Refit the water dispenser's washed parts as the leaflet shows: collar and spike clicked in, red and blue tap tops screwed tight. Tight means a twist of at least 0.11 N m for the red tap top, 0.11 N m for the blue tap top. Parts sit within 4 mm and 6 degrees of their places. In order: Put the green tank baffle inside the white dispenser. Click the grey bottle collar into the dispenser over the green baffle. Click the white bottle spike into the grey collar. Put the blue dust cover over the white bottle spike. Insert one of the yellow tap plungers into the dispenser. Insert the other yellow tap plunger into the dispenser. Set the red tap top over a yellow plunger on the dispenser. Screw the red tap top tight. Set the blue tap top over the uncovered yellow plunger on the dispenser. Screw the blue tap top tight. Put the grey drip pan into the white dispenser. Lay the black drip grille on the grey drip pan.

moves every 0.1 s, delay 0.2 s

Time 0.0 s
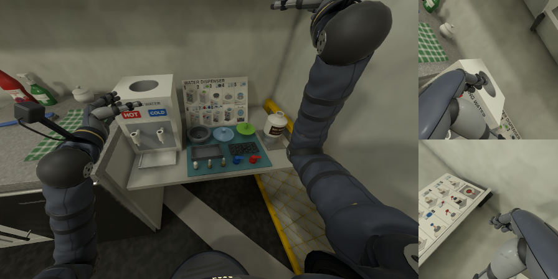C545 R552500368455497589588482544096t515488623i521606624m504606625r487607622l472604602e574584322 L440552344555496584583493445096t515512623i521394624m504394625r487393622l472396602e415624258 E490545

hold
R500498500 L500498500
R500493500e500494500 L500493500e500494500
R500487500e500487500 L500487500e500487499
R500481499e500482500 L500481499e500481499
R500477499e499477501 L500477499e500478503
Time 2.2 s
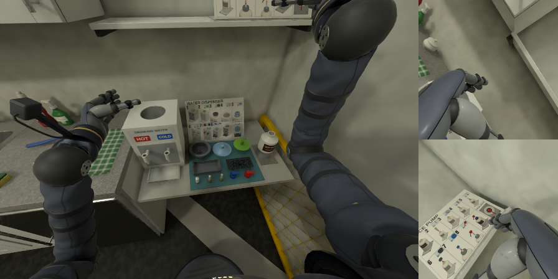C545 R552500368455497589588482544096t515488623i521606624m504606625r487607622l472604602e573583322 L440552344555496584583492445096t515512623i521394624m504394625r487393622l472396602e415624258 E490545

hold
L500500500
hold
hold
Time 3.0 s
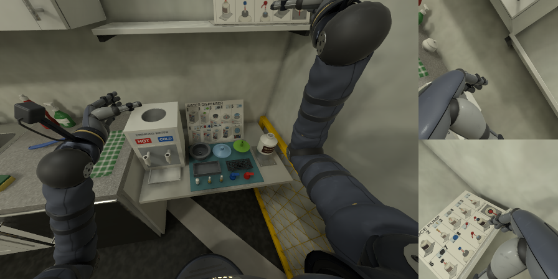C545 R551501368455498589588483544096t515488623i521606624m504606625r487607622l472604602e574584322 L440552344555496584583493445096t515512623i521394624m504394625r487393622l472396602e415625257 E490545

R489530512493498498500
R486541514491497497500e500522489
R484551514488497497500e501527486
R483561514486497497500e499530482
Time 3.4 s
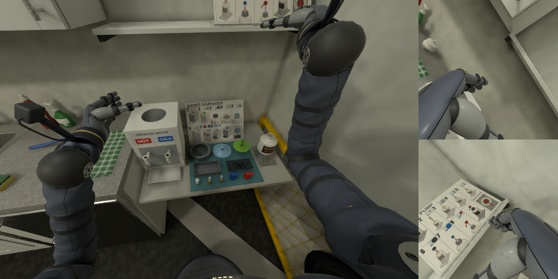C545 R548512372453506588587484548096t515488623i521606624m504606625r487607622l472604602e573589320 L440552343555496584583492445096t515512623i521394624m504394625r487393622l472396602e415625257 E490545

R480570512484496497500e499534478
R478578507483496497500e499536474
R478585501481495496500e500537469
R478590495480495496500e500536464
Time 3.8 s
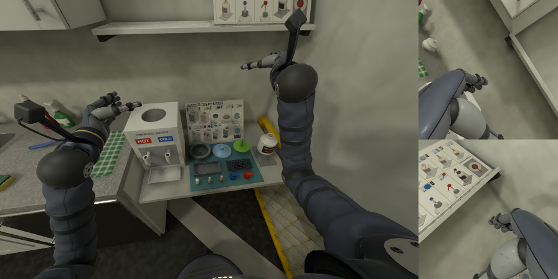C545 R538545377449530580583493556096t515488623i521606624m504606625r487607622l472604602e573606309 L440552343555496584583492445096t515512623i521394624m504394625r487393622l472396602e415624257 E490545

R479594487479495497500e500535460
R479596478478495498500e501533456
R480595470478494498500
R482592462478494498500
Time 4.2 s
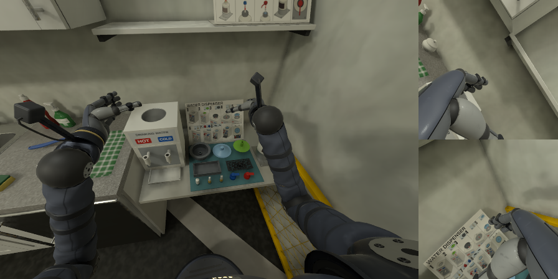C545 R529587371445555563578507562096t515488623i521606624m504606625r487607622l472604602e573622291 L440552343555496584583492445096t515512623i521394624m504394625r487393622l472396602e415624257 E490545

R484587454477495498500
R485581448478495498500
R487574444479495499500e505513451
R489565442480496499500e505508453
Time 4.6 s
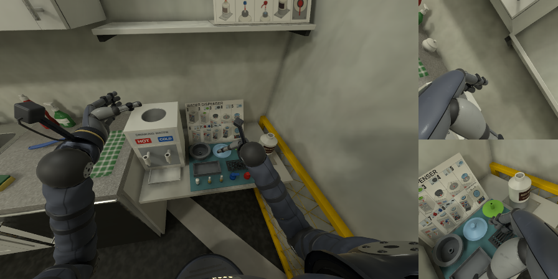C545 R522622354443571541574524563096t515488623i521606624m504606625r487607622l472604602e573630274 L440552343555496584583492445096t515512623i521394624m504394625r487393622l472396602e415625257 E490545

R491556442481497499500e503505456
R491548444483497500500
R493540448485497500500
R495531454487498500500
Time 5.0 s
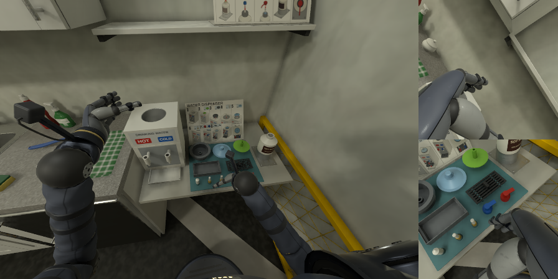C545 R518649328442580515571540558096t515488623i521606624m504606625r487607622l472604602e575634253 L440552344555496584583493445096t515512623i521394624m504394625r487393622l472396602e415624257 E490545

R496524461489498500500
R497518469491498500500
R498512478494499500500
R499506488496500500500
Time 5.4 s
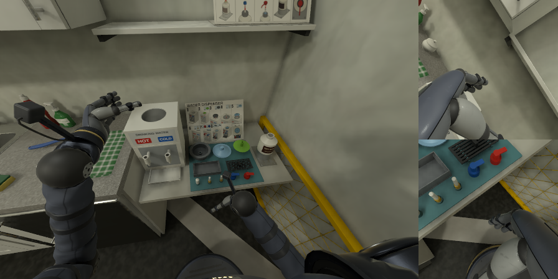C545 R515663307442581498569551551096t515488623i521606624m504606625r487607622l472604602e577634236 L440552344555496584583493445096t515512623i521394624m504394625r487393622l472396602e415624258 E490545

R499502495
hold
hold
hold
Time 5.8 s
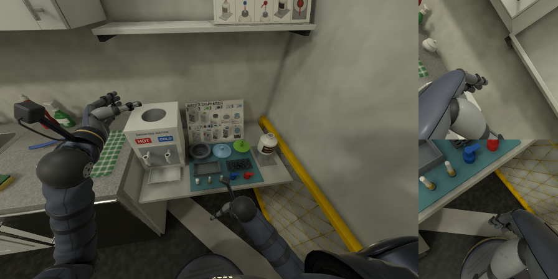C545 R515665304442581495569553549096t515488623i521606624m504606625r487607622l472604602e577634234 L440552343555496584583492445096t515512623i521394624m504394625r487393622l472396602e415624257 E490545

L500501500
L500505501499500500500
L499513501496500499500
L498524502494499498500
L497534502492499497500
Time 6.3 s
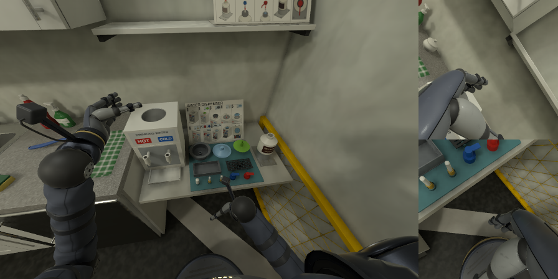C545 R515665304442581495569553549096t515488623i521606624m504606625r487607622l472604602e576634234 L440555344555497584583491445096t515512623i521394624m504394625r487393622l472396602e415625256 E490545

L496543500489499496500
L495552498486498496500
L496561494484498496500e506511464
L496568490483498495500e506510458
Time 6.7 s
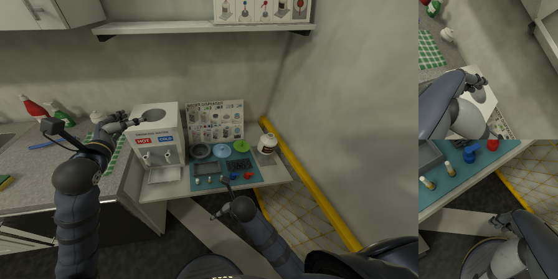C545 R515665304442581495569553550096t515488623i521606624m504606625r487607622l472604602e576634234 L438574344553508584583478450096t515512623i521394624m504394625r487393622l472396602e419630245 E490545

L496574484481498494500e509508455
L497579476479497494500e511506452
L499581468478497495500e511503448
L500581461478497495500e512499447
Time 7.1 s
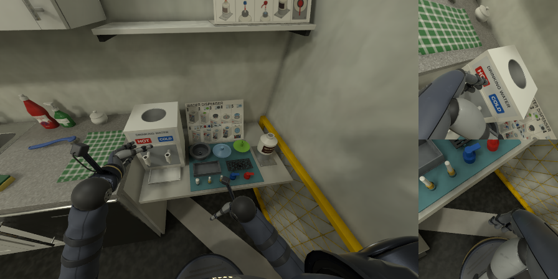C545 R515665304442581495569553550096t515488623i521606624m504606625r487607622l472604602e577634234 L436606337552527581582458462096t515512623i521394624m504394625r487393622l472396602e423634226 E490545

L501580453477496494500e512494446
L502577446477496495500
L504572440477496495500
L505566435477497495500
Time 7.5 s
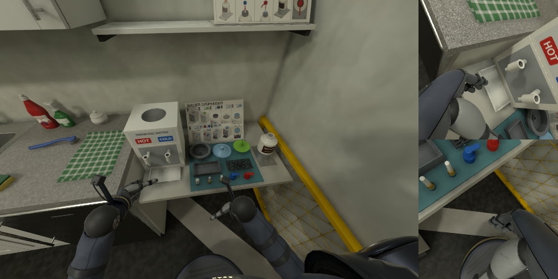C545 R515665304442581495569553550096t515488623i521606624m504606625r487607622l472604602e577634234 L437642317551548572579442483096t515512623i521394624m504394625r487393622l472396602e428631202 E490545

L505559432478497496500
L505551432480497497500e508477457
L506542433481497497500e506476462
L506534437482497497500e506476468
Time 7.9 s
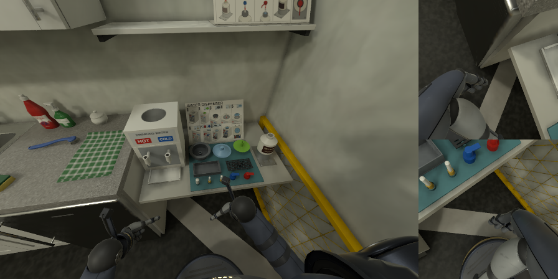C545 R515665304442581495569553550096t515488623i521606624m504606625r487607622l472604602e576634234 L439669287551565556575435507096t515512623i521394624m504394625r487393622l472396602e433622181 E490545

L505528442484497498500e507478473
L505521449487498499500e506480477
L504515458489499499500
L503511468492499499500
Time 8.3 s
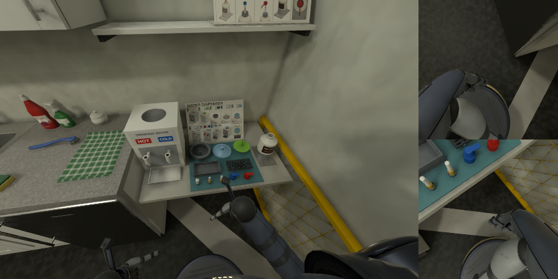C545 R515665304442581495569553549096t515488623i521606624m504606625r487607622l472604602e577634234 L442682261552575542572436525096t515512623i521394624m504394625r487393622l472396602e436612168 E490545

L502507478494499499500
L501503489
hold
L500500500
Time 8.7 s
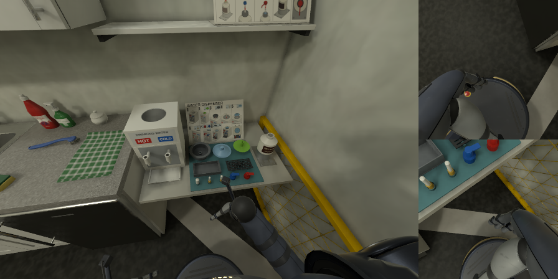C545 R515665304442581495569553550096t515488623i521606624m504606625r487607622l472604602e577634234 L443685251552577536571437532096t515512623i521394624m504394625r487393622l472396602e438608164 E490545

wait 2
B500500499
B500500494
B500500485
B500500475
R501500500 B500500467
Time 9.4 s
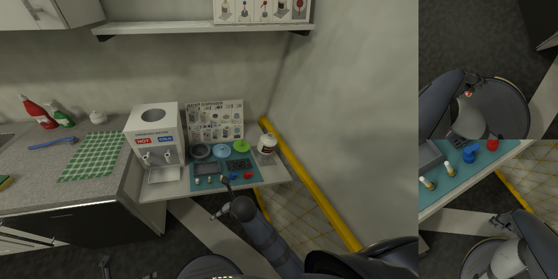C545 R515665304442581495569553550096t515488623i521606624m504606625r487607622l472604602e577634234 L443685251552577536571437532096t515512623i521394624m504394625r487393622l472396602e437608165 E490545

B500500460
B500500452
B500500445
B500500439
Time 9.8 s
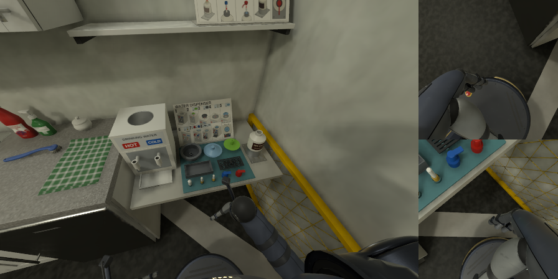C545 R515665304442581495569553550096t515488623i521606624m504606625r487607622l472604602e577633233 L443685251552577536571437532096t515512623i521394624m504394625r487393622l472396602e437608165 E490545

R501500500 B500500433
L501500501 B500500428
B500500424
B500500422
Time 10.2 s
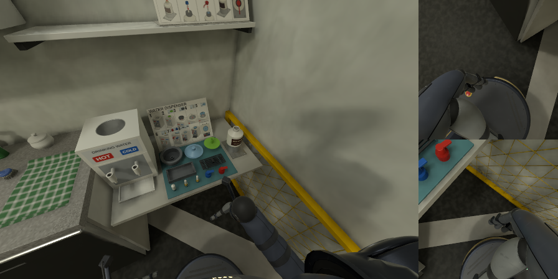C545 R515665304442581495569553550096t515488623i521606624m504606625r487607622l472604602e577633234 L443685251552577536571437532096t515512623i521394624m504394625r487393622l472396602e438608164 E490545

B500500419
B500500418
B500500417
B500500418
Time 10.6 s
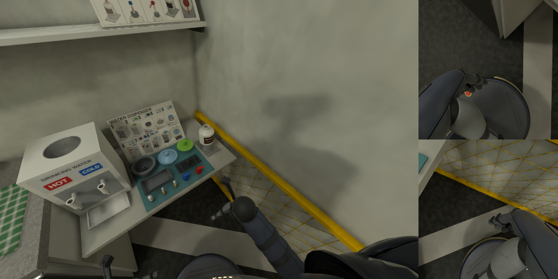C545 R515665304442581495569553550096t515488623i521606624m504606625r487607622l472604602e577633232 L443685251552577536571437532096t515512623i521394624m504394625r487393622l472396602e436609166 E490545

B500500419
B500500422
B500500426
B500500430
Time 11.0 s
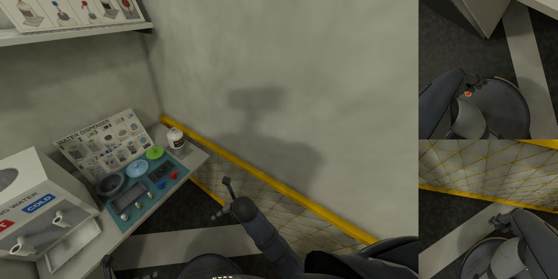C545 R515665304442581495569553550096t515488623i521606624m504606625r487607622l472604602e577633232 L443685251552577536571437532096t515512623i521394624m504394625r487393622l472396602e436609166 E490545

B500500435
B500500441
B500500448
L499500499 B500500456
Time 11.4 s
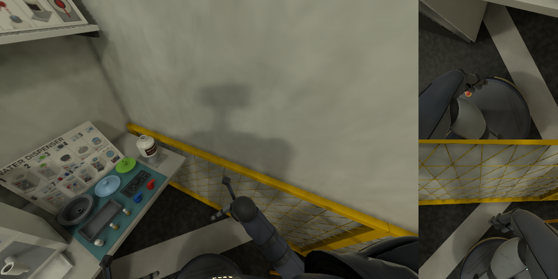C545 R515665304442581495569553550096t515488623i521606624m504606625r487607622l472604602e577633232 L443685251552577536571437532096t515512623i521394624m504394625r487393622l472396602e437609166 E490545

R499500500 B500500463
B500500471
B500500480
B500500489
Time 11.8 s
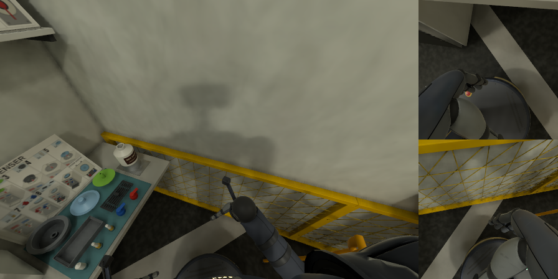C545 R515665304442581495569553550096t515488623i521606624m504606625r487607622l472604602e577633233 L443685251552577536571437532096t515512623i521394624m504394625r487393622l472396602e437608165 E490545

B502500496
B510500500
R499500501 L500500500 B523500501
R499501503 B537500500
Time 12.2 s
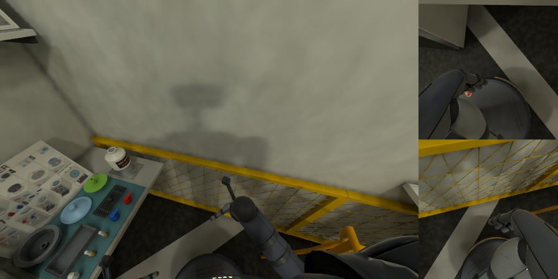C545 R515665304442581495569553550096t515488623i521606624m504606625r487607622l472604602e576634236 L443685251552577536571437532096t515512623i521394624m504394625r487393622l472396602e437608166 E490545

B548500500
B556500500
B560500500
B561500499
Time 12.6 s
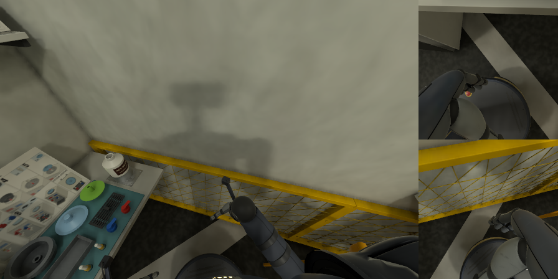C545 R515665304442581495569553550096t515488623i521606624m504606625r487607622l472604602e576634237 L443685251552577536571437532096t515512623i521394624m504394625r487393622l472396602e437608167 E490545

B559500499
B554500500
B545500500
B534500500
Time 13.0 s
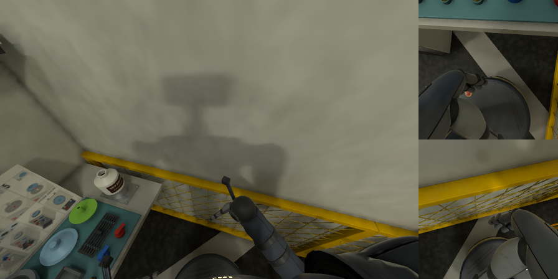C545 R515665304442581495569553549096t515488623i521606624m504606625r487607622l472604602e576634237 L443685250552577536571437532096t515512623i521394624m504394625r487393622l472396602e437608166 E490545

B521500500
B508500501
B500500508
B499500519
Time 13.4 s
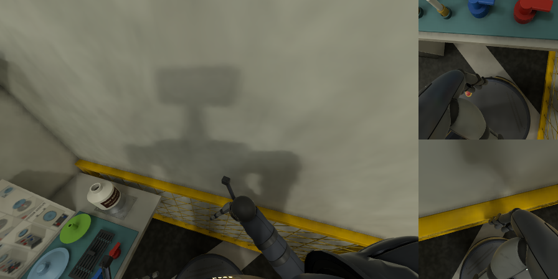C545 R515665303442581494569553549096t515488623i521606624m504606625r487607622l472604602e577633233 L443685250552577535571437532096t515512623i521394624m504394625r487393622l472396602e438608163 E490545

B500500531
B500500542
B500500552
R499500500 L500500499 B500500561
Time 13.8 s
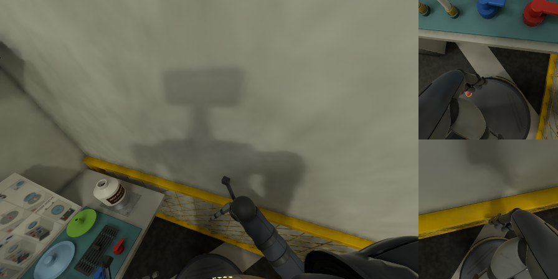C545 R515664304442581495569553550096t515488623i521606624m504606625r487607622l472604602e576634235 L443685251552577536571437532096t515512623i521394624m504394625r487393622l472396602e437608165 E490545

B500500567
B500500573
B500500576
L500500500 B500500578
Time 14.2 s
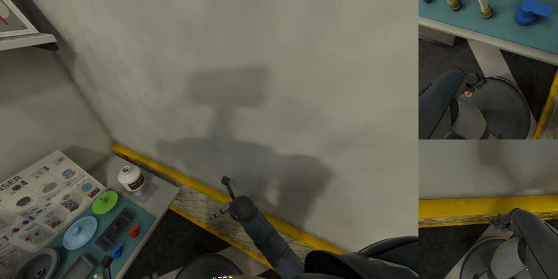C545 R515665304442581495569553550096t515488623i521606624m504606625r487607622l472604602e576634237 L443685251552577536571437532096t515512623i521394624m504394625r487393622l472396602e439608162 E490545

B500500578
L499500499500499500500 B500500577
B500500573
L500500500500500500500 B500500566
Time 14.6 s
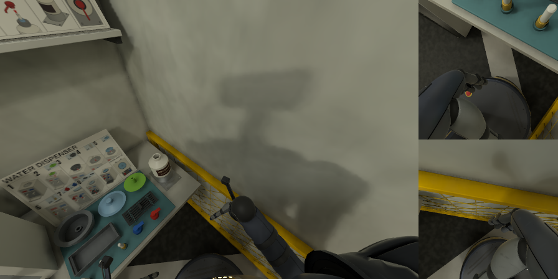C545 R515665304442581495569553550096t515488623i521606624m504606625r487607622l472604602e576634236 L443685250552577536571437532096t515512623i521394624m504394625r487393622l472396602e439608162 E490545

B500500559
L501500501 B500500551
B500500541
B500500529
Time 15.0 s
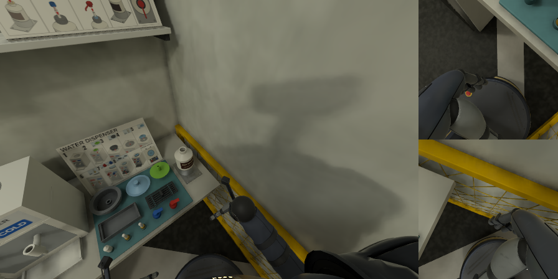C545 R515665304442581495569553549096t515488623i521606624m504606625r487607622l472604602e576634234 L443685250552577536571437532096t515512623i521394624m504394625r487393622l472396602e438608164 E490545

B500500518
R501500500
hold
hold
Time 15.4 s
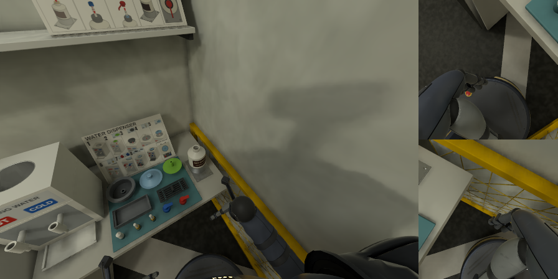C545 R515665304442581495569553550096t515488623i521606624m504606625r487607622l472604602e576634234 L443685250552577536571437532096t515512623i521394624m504394625r487393622l472396602e438608164 E490545

hold
B500500500 E503501
E521505
E552512
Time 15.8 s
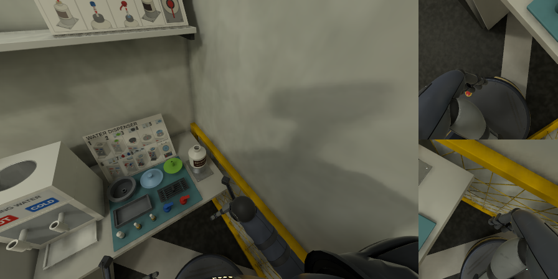C545 R515665304442581495569553550096t515488623i521606624m504606625r487607622l472604602e576634234 L443685250552577536571437532096t515512623i521394624m504394625r487393622l472396602e438608164 E490545

E585520
E608526
E613528
E599524
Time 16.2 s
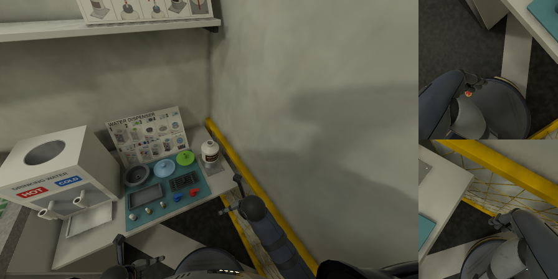C547 R527664301442581505577553537096t515488623i521606624m504606625r487607622l472604602e576633222 L447684261558577526575437519096t515512623i521394624m504394625r487393622l472396602e427607177 E500547

E568517
hold
hold
hold
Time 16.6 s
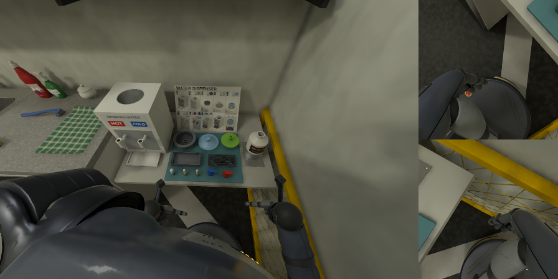C553 R554662285449581529585553501096t515488623i521606624m504606625r487607622l472604602e564631193 L464682283563577499577437486096t515512623i521394624m504394625r487393622l472396602e411606215 E525553

hold
hold
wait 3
Li501500500r500513502l500503502
Li502500500m501500500r501546492l502524507
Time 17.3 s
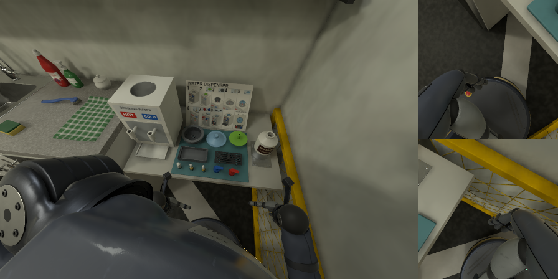C554 R557662282451581532585553496096t515488623i521606624m504606625r487607622l472604602e562631190 L467682285563577496576437482096t515512623i521394624m504394625r487393622l472396602e410605220 E528554

Li502500500m502500500r502561468l506556494
Lr502548450l507560465
Lr502521459l504537454
Ll501508468
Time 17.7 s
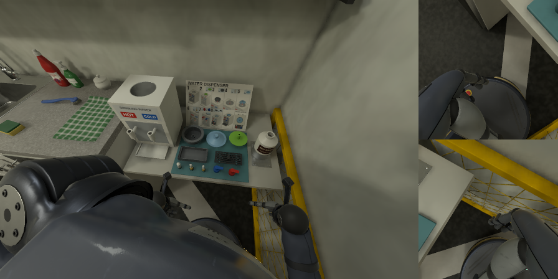C554 R557662282451581532585553496096t515488623i521606624m504606625r487607622l472604602e562631190 L467682285563577496576437482096t515512623i523395624m505394625r488450601l476440605e410605220 E528554

Lr500500494l500499486
Lt500499501i500503501m500502500r500499494l501499494
L506497507500504501500t500490501i500513501m500510500
L513492516500508503500t500488501i500514501m500512500
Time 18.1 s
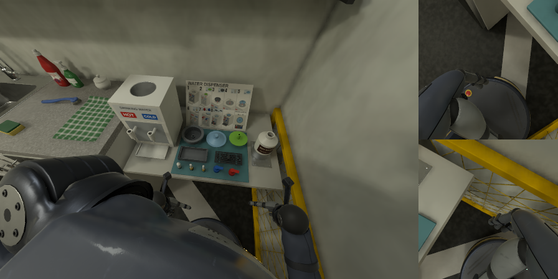C554 R557662282451581532585553496096t515488623i521606624m504606625r487607622l472604602e562631190 L467682285563577496576437482096t515512623i523395624m506394625r490460569l479461561e410605220 E528554

L520487525500513505500t500485501i501511500m500512500
L525485529500516506500t500487500i501510500m500512500
L528484532501517506500t500487500i500511500m500512500e514532549
L528483532502518507500t500487500i500511500m500512500e516529552
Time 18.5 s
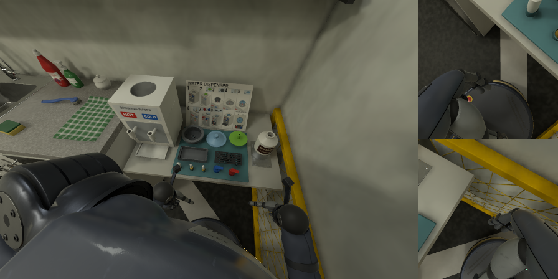C554 R557662282451581532585553496096t515488623i521606624m504606625r487607622l472604602e562631190 L473678292558581487575441471074t515497624i524410626m506408625r490460566l479461559e412612227 E528554

L528483532502518507500t500488500i500511500m500512500e520525552
L528484532502517506500t500490500i500505500m500511500e523520551
L528485532502517505500t500498500i500506500m500505500
L528485531503518505500t500498500m500504500
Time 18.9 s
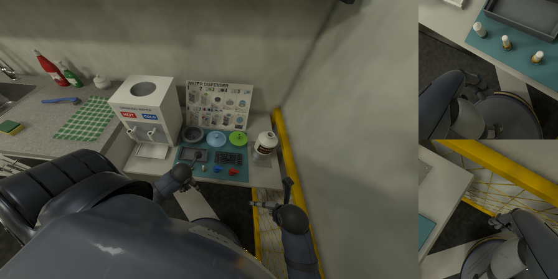C554 R557662282451581532585553496096t515488623i521606624m504606625r487607622l472604602e562631190 L486671307543587475570451448040t515480624i524425626m506425625r490460566l479461559e421627255 E528554

L528485531503518506500t500496499i500504499m500503499
L528486532504517506500t500501500i500501500m501501500
L528486532504517505500t500496499i500503499m500502499
L528487531504517504500t500500501i500499500m500499500
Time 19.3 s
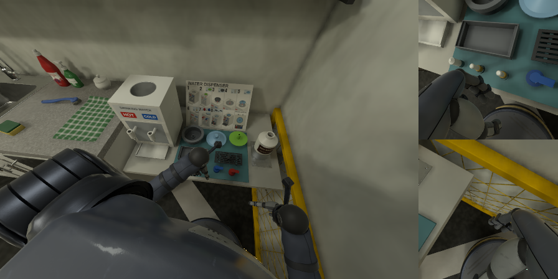C554 R557662282451581532585553496096t515488623i521606624m504606625r487607622l472604602e562631190 L498664321527591470557459429033t515478624i524429625m506429625r490460566l479461559e433631275 E528554

L528488531505517504500i500499500e522494540
L528488531505518504500m500499501
L528489532506518503500
L529490532506517503500
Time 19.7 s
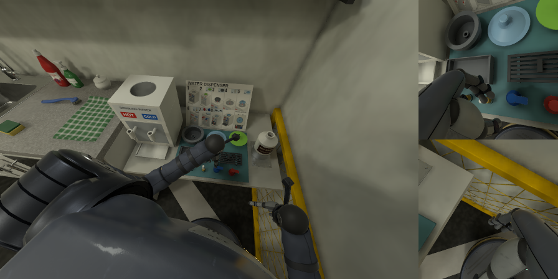C554 R557662282451581532585553496096t515488623i521606624m504606625r487607622l472604602e562631190 L509659335513595471539468413034t515478625i524429625m506428625r490460566l479461559e443628293 E528554

L528491531506517503500t500500499
L528491531506517502500
L528493531506517501500
L528495531507517501500
